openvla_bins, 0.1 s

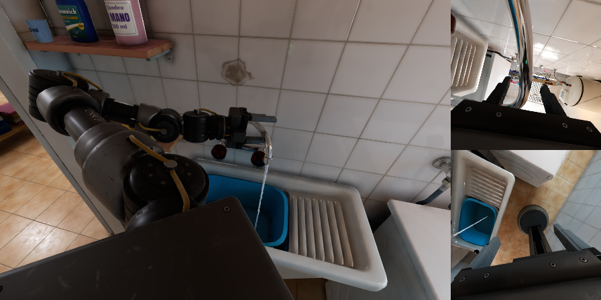R 295 95 178, 0 77 63, 38 59 -72, 110. L 126 -58 567, 99 3 16, 12 -77 -63, 62. Camera 1493, 0 -77 -63

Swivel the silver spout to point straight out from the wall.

128 128 128 128 128 128 255 128 128 128 128 128 128 143
